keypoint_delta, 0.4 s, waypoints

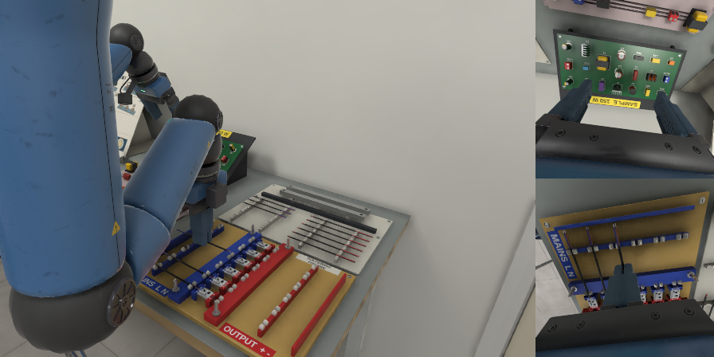R -104 362 551, 1 100 1, 51 -1 86, 2. L -255 237 929, 27 87 42, -82 -3 57, 94. Base. Camera 1223, 2 40 92, 100 -5 0

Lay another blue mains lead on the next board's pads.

R496514492499500502495500494 L500500500 B500500500
